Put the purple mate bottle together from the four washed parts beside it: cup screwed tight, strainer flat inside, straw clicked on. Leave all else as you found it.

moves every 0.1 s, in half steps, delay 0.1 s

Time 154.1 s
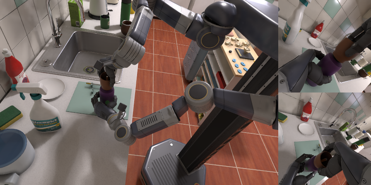C547 R488630383500600499436501577054t514511624i524580625m506580625r490542556l478542551e520565438 L489656383508524597600499492058t515490624i524417625m506417626r490457556l478458551e573606349

Rt501497500i500505500m500505500
Rt501493500i500507500m500507500r500498503l500499501
Rr500498506l501498505
Rt500497500r500499505l501499504
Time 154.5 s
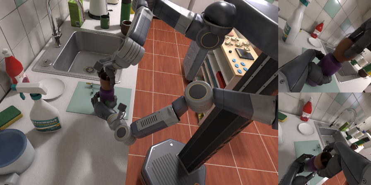C547 R488630383500600500436500577064t515506624i524586625m506586625r490541557l478541551e520565438 L489656383508524597600499492058t515490624i524417625m506417626r490457556l478458551e574606349

Rt500501500l500499503
R503498498500494500500r500500502l500500502
R503498498500468500500e512488521
R503498501500440500500r500500502l501500502
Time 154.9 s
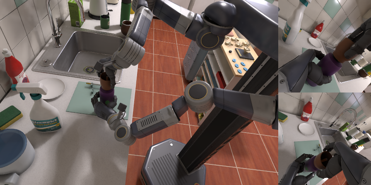C547 R488630383500600500435500576069t515504624i524589625m506589625r490540562l478539556e520565438 L489656383508524597600499492058t515490624i524417625m506417626r490457556l478458551e574606349

R504498502500420500500r500500502e538506571
R504496499500408500500r500500502l500500502
R503496498498402501500r500500502l500500502
R503498498498404501500
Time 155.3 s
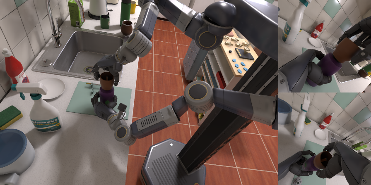C547 R488630383501600500404501529069t515505624i524589625m506589625r490540565l478539558e528565452 L489656383508524597600499492058t515490624i524417625m506417626r490457556l478458551e574606349

R503498498500410500500
R502498499500416500500e552508549
R502498499498422501500
R502498499498426501500
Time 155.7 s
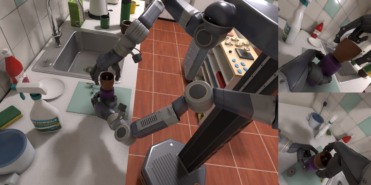C547 R489630383501600501408501461069t515505624i524589625m506589625r490540566l478539559e541567466 L489656383508524597600499492058t515490624i524417625m506417626r490457556l478458551e573606349

R502498499499426498500
R503496501500426500500e504540507
R503498501498424501500e491544497
R502498499500420500500
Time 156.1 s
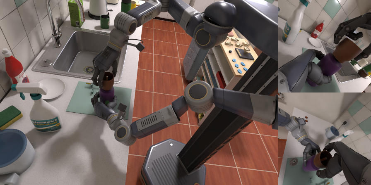C547 R488630383501600501443501418069t515505624i524589625m506589625r490540566l478539559e545573470 L489656383508524597600500492058t515490624i524417625m506417626r490457556l478458551e573606349

R503500498500410500500
R505500497500404500500e446536452
R503496498501402502500
R503496498499400503500e438504433
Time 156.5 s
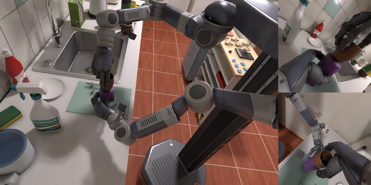C547 R488630383501600500506500400069t515505624i524589625m506589625r490540566l478539559e537583464 L489656383508524597600499492058t515490624i524417625m506417626r490457556l478458551e573606348

R504498499500402500500
R503498501501408502500e442490421
R503498498501418502500
R504498499501442502500
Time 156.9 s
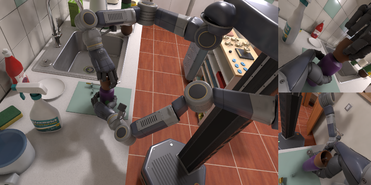C547 R488630383500600500571500430069t515505624i524589625m506589625r490540566l478539559e524583448 L489656383508524597600499492058t515490624i524417625m506417626r490457556l478458551e574606349

R504498499500472500500
hold
R503498501
hold
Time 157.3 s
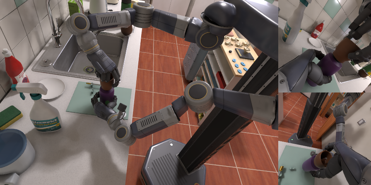C547 R488630383500600499588500452069t515505624i524589625m506589625r490540566l478539559e521582442 L489656383508524597600499492058t515490624i524417625m506417626r490457556l478458551e574606349

Rt500505500i500495500m500495500
hold
Rt500505500i500495500m500495500
Rt500505500i500495500m500495500
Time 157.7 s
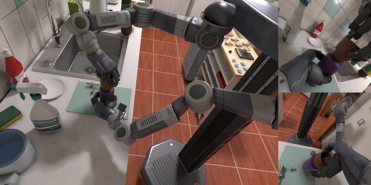C547 R488630383500600499587500451062t515508624i524585625m506585625r490540566l478539559e521582442 L489656383508524597600499492058t515490624i524417625m506417626r490457556l478458551e574606349

Rt500505500i500495500m500495500 Lm499517496
Rt500504500i499500500m500501500
Ri499498500m500499500
Rt501514499i499492500m500493499r500500498l501500498
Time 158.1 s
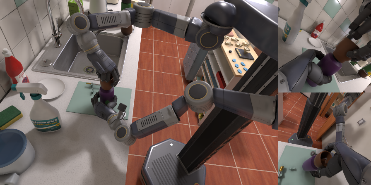C547 R488630383500600499587500451055t515512624i524582625m506582625r490540566l478539559e521582442 L489656383508524597600499492058t515490624i524417625m506417626r490457556l478458551e574606349

Rt501525496i499485499m500486498r500500497
Rt502529494i499484498m500484497l501500497
R503500501501514502500r500500497e504494509
R503500501501540502500t502530493i498483497m500484496r500500497l501500498
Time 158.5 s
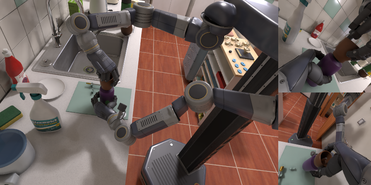C547 R488630383500600499587500450051t515514624i524581626m506581625r490540563l479539557e521582443 L489656383508524597600499492058t515490624i524417625m506417626r490457556l478458551e574606349

R503500501501566502500r500500497l500500498
R503502501500586500500t503530493r500500497l500500498e546510568
R503502501500596500500
R503502501500600500500r500501497l500501498e558500569
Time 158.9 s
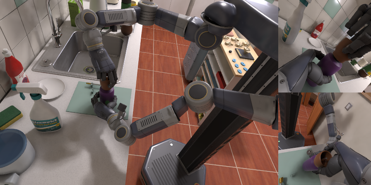C547 R488630383500600500557501418051t515515624i524581625m506580625r490540560l479540554e527583453 L489656383508524597600499492058t515490624i524417625m506417626r490457556l478458551e573606349

R502504499500600500500
R500504500501600502500
R500504500501594502500r500501498l500501498e547452541
R503504501498584501500e532426522
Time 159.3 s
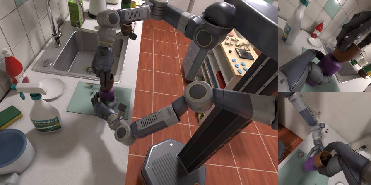C547 R488630383500600501477501403051t516514625i524581625m506580625r490541557l478541552e542577468 L489656383508524597600500492058t515490624i524417625m506417626r490457556l478458551e573606349

R503504501498576501500
R503504501500572500500r500502499
R502504499500568500500e494458487
R502506499501566502500e483508489
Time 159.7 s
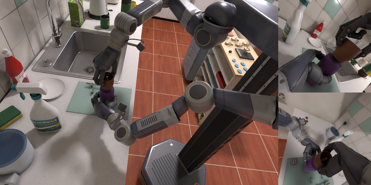C547 R489630383501600500433501426051t516514625i524581625m506580625r490542556l478541551e545565469 L489656383508524597600500492058t515489624i524417625m506417626r490457556l478458551e573606348

R501504502501570502500e473526485
R499504503500578500500
R500504500500586500500
R502504499503592501500e434494434
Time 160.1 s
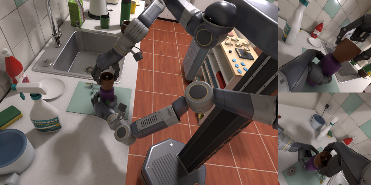C547 R489630383501600500405501470051t516514624i524580625m506579625r490543555l478541551e540566465 L489656383508524597600500492058t515489624i524417625m506417626r490457556l478458551e573606348

R500504500503598501500
R500504500503600501500e433504415
R501504502501596502500
R503504501503584501500e458500427
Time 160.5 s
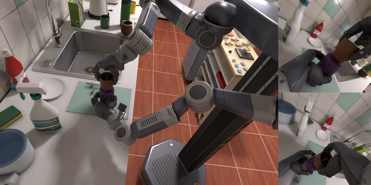C547 R489630383501600499408502540051t515513624i524579625m506579625r490543555l478541551e526566449 L489656383508524597600499492058t515490624i524417625m506417626r490457556l478458551e573606348

R503504501503562501500e473482438
R503504501503532501500
hold
Rt503532493i499486498m500487497
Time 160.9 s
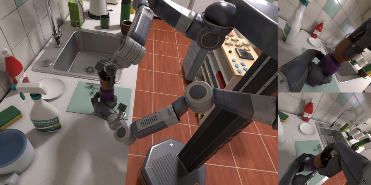C547 R489630383501600499435501576051t515513624i524579625m506579625r490543555l478541551e520564438 L489656383508524597600500492058t515490624i524417625m506417626r490457556l478458551e573606348

hold
Rt502520497i499491499m500492498
Rt500503500i499498500m500498500
Rt500499500i500501500m500501500
Rt500498500i500503500m500503500
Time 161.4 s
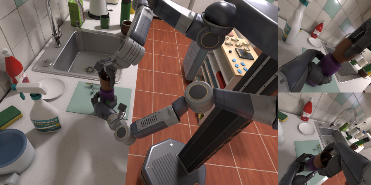C547 R489630383501600500436501577053t514511624i524580625m506579625r490543555l478541551e520564437 L489656383508524597600500492058t515490624i524417625m506417626r490457556l478458551e573606348

Rt500498500i500504500m500504500
R502500499t500495500i500506500m500506500r500499501l500499501
Rt500493500i500506500m500506500r500499502
Rt501496500m500505500r500499505l501498505
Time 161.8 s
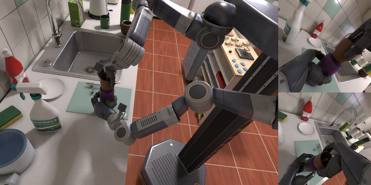C547 R488631383501600500436501577066t514505624i524586625m506586625r490542557l478541551e520564437 L489656383508524597600500492058t515490624i524417625m506417626r490457556l478458551e574606349

Rr500499504l501499504
Rt500501500r500498506
R504498499500490500500r500499505l500501503
R504498499500464500500r500499505l500500503
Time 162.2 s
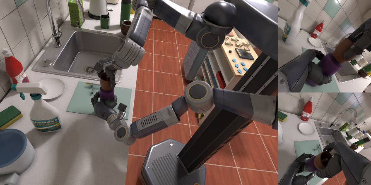C547 R488631383501600500435501576069t515504624i524588625m506588625r490540562l479540555e520564437 L489656383508524597600500492058t515490624i524417625m506417626r490457556l478458551e574606349

R502498499498436501500r500500502
R503498501498416501500r500500501l500500502e541512576
R504496499500406500500
R504496499500404500500l501500501e563508588
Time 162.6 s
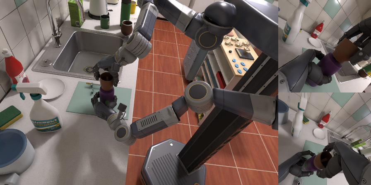C547 R488631383501600500406501534069t515505624i524588625m506589625r490540566l478540559e525565448 L489656383508524597600500492058t515490624i524417625m506417626r490457556l478458551e574606349

R503498498498406501500
R503498498498410501500e562510564 Lt501469493m500517495
R503498498500416500500
R502498499499424498500
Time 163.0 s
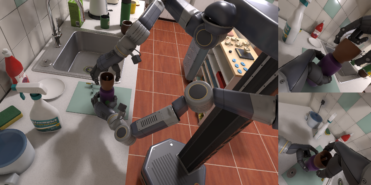C547 R489631383501600501406501465069t515505624i524588625m506589625r490540566l479540559e539566465 L489656383508524597600500492058t515490624i524417625m506417625r490457556l478458551e573606348

R502498499497428499500
R502498499498430501500
R502498499498428501500e501538504 Le499502498
R502498499500424500500
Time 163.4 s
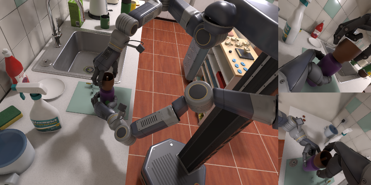C547 R488631383501600500444501417069t515505624i524588625m506589625r490540566l479540559e544573470 L489656383508524597600499492058t515490624i524417625m506417625r490457556l478458551e573606348

R503498498500418500500e472550480
R503498498500410500500
R504498499501404502500e445532450
R504498499500400500500
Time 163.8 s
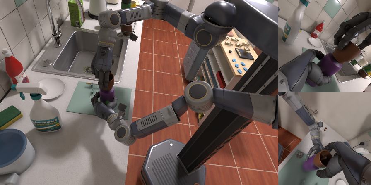C547 R488630383501600501498501400069t515505624i524588625m506589625r490540566l479540559e539581466 L489656383508524597600499492058t515490624i524417625m506417625r490457556l478458551e573606349

R503498498500400500500e435504428
R503498498500402500500
R504498499501410502500
R504498499501420502500e455486429
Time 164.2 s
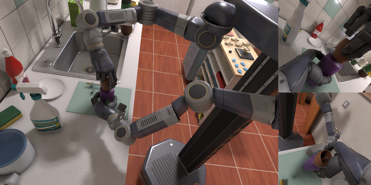C547 R488630383500600500566500425069t515505624i524588625m506589625r490540566l479540559e526583452 L489656383508524597600499492058t515490624i524418625m506417625r490457556l478458551e574606349

R503498501501444502500
R503498501500476500500
R504498499502494499500
hold
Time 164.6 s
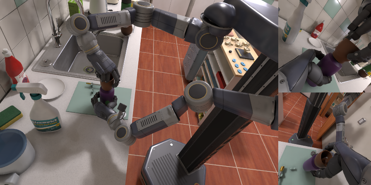C547 R488630383500600500587500451069t515505624i524588625m506589625r490540566l479540559e521581442 L489656383508524597600499492058t515490624i524418625m506417625r490457556l478458551e574606349

hold
Rt500505500i500494500m500495500
hold
Ri500494500m500495500
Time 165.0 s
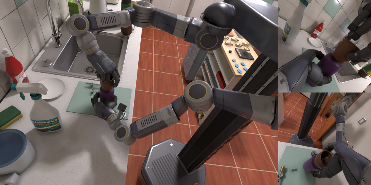C547 R488630383500600501587500451063t515507624i524585625m506586625r490540566l479540559e520581441 L489656383508524597600499492058t515490624i524418625m506417625r490457556l478458551e574606349

Rt500504500i500499500m500495500
Rt500504500
Rt500504500i500501500m500501500
Rt500504500
Rt500504500
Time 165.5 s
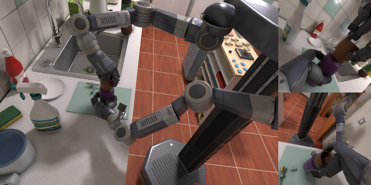C547 R488630383500600501587500451056t515513624i524584625m506584625r490540566l479540559e520581441 L489656383508524597600499492058t515490624i524417625m506417625r490457556l478458551e574606349

Rt500499500i500499500
Rt501510499i499493500m500494500r500500499l500500499
Rt501521496i499488499m500488498r500500497l500500497
Rt502530493i499484498m500485497
R503498501501516502500r500500497l500500498
R503500501501544502500t503530493i498483498m500484497r500500497l500500498
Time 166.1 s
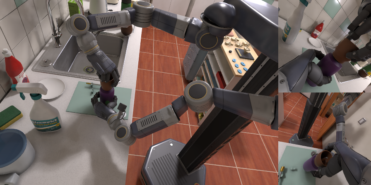C547 R488630383500600501587500450051t515516624i524582625m506582625r491540563l479540557e520581441 L489656383508524597600499492058t515490624i524417625m506417625r490457556l478458551e574606349

R503500501498568501500l501501498e532508555
R503500501498586501500r500500497l501501498
R503502501500596500500e557506575
R502502499501598502500r499500497l500500498
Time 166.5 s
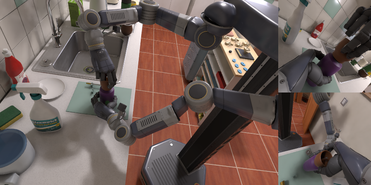C547 R489630383501600501548501412051t515516624i524582625m506582625r491540560l479541554e527583453 L489656383508524597600499492058t515490624i524417625m506417625r490457556l478458551e573606349

R502502499501598502500e561492563 Lt502468494
R502504499500600500500r500501498l500500498e553474551
R502504499500594500500e542448537
R503504501501582502500e532426522
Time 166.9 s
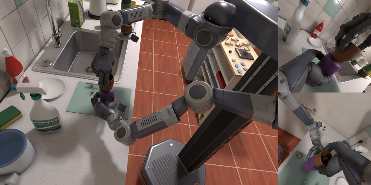C547 R489630383502600501467501405051t516515624i524582625m506581625r490541557l479541552e542577469 L489656383508524597600499492058t515490624i524417625m506417625r490457556l478458551e573606348

R500504500501574502500t501531492r499501499l500501499
R502504499500570500500
R500504500500568500500e494458487
R503506501502566499500r500502499e483512492
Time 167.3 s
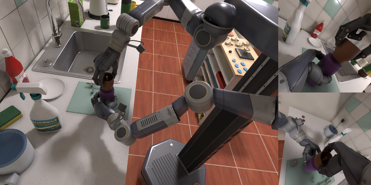C547 R489630383501600500428501431051t516515624i524581625m506581625r490541556l478542551e545564469 L489656383508524597600499492058t515490624i524417625m506417625r490457556l478458551e573606349

R500506500503570501500
R498504501503578501500
R500504500503586501500
R500504500503594501500
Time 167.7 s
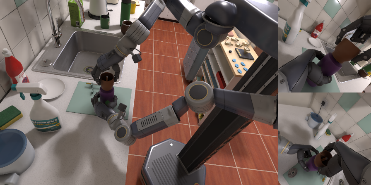C547 R489631383502600499402501479051t515515624i524581625m506581625r490543556l478542551e539564465 L489656383508524597600499492058t515490624i524417625m506417625r490457556l478458551e573606348

R498504501503598501500e430502417
R498504501502600499500
R501504502502594499500e445512419
R504504502504582499500e458500422
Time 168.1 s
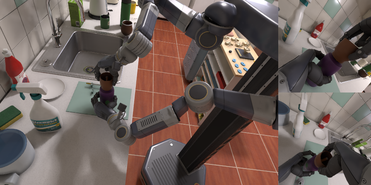C547 R489631383500600497413502549051t514514624i524580625m506581625r490543556l478542551e526565449 L489656383508524597600499492058t515490624i524417625m506417625r490457556l478458551e573606348

R504504502504560499500e473486438
R503504501502530499500
hold
hold
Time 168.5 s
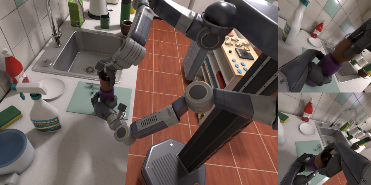C547 R489631383499600498436501577051t513514624i524580625m506581625r490543556l478542551e520563438 L489656383508524597600499492058t515490624i524417625m506417625r490457556l478458551e573606349

Rt504526495i499489499m500489498
Rt501510499i500496500m500496499
Rt500499500i500501500m500501500
Rt500498500i500502500m500502500
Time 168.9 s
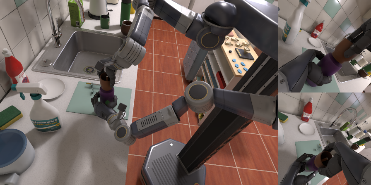C547 R489631383499600498436501577053t514513624i524581625m506581625r490543556l478542551e520563437 L489656383508524597600499492058t515490624i524417625m506417625r490457556l478458551e573606348

Rt500498500i500504500m500503500
Rt500498500i500505500m500504500
Rt501492500i500507500m500507500r500499502l500499501
Ri500504500m500505500r500498506l501498505
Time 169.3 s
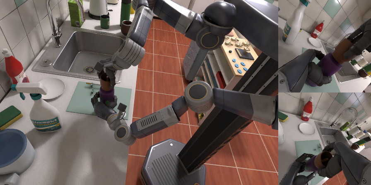C547 R488631383500600498436501577061t513509624i524586625m506585625r490543556l478542551e520564437 L489656383508524597600499492058t515490624i524417625m506417625r490457556l478458551e573606349

Rt501496500r500499505l500499504
Rt501500500r500499503l500499503
R503498501500498500500r500498504l500500502
R503498501500474500500t501501500
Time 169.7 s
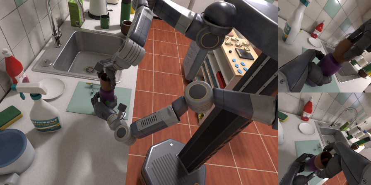C547 R488631383500600499436501577070t515504624i524589625m506589625r490541561l478540555e520564437 L489656383508524597600500492058t515490624i524417625m506417625r490457556l478458551e574606349

R503498498500446500500r500499503l501500502
R504498499500424500500t500501500e533506564
R503496501500410500500r500501501l500500502
R503496501500402500500r500501501
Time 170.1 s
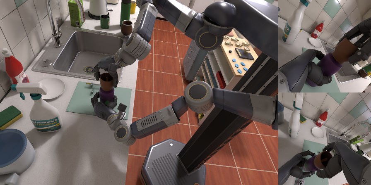C547 R489631383501600499409502541069t515504624i524589625m506589625r490539565l479540558e524564446 L489656382508524597600500492058t515490624i524417625m506417625r490457556l478458551e574606349

R504498499498402501500e567508583
R504498499498408501500
R503498498500416500500l501499501
R503498498498422501500e541510535
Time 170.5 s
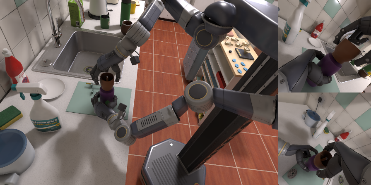C547 R489631383502600500404502471069t515505624i524589625m506589625r490540566l478540559e538565463 L489656383508524597600500492058t515490624i524417625m506417625r490457556l478458551e573606349

R502498499498426501500
R500498500498428501500
R502498499498428501500
R502498499501428502500e492544498 Le499502498
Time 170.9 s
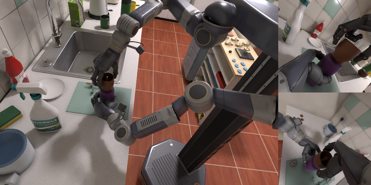C547 R488631383501600500435501424069t515505624i524589625m506589625r490540566l479539560e544569469 L489656383508524597600499492058t515490624i524417625m506417625r490457556l478458551e573606348

R503498501501426502500
R503498498500416500500e466548475
R505498497500406500500
R505496497500402500500e441526444
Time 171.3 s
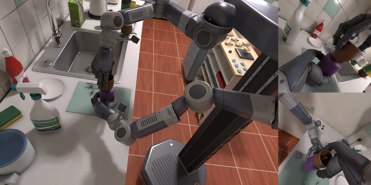C547 R488631383501600501498501400069t515505624i524589625m506589625r490540566l479539560e538582465 L489656383508524597600499492058t515490624i524417625m506417625r490457556l478458551e573606349

R504498499500402500500
R504500499501402502500e439504427
R504498499501404502500
R504496499501414502500e451488427
